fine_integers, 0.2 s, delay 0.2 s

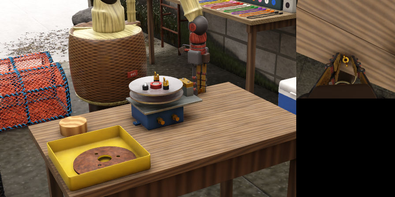R 569 69 21, 0 0 -100, 23 -97 0, 33. Base. Camera 1846 -1271 727, -71 59 -37, 65 76 -4
56936,6894,2143,31169,3583,63,3315,0,0,0

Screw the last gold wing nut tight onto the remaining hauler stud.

56943,6890,2149,31176,3584,88,42,-11,13,0
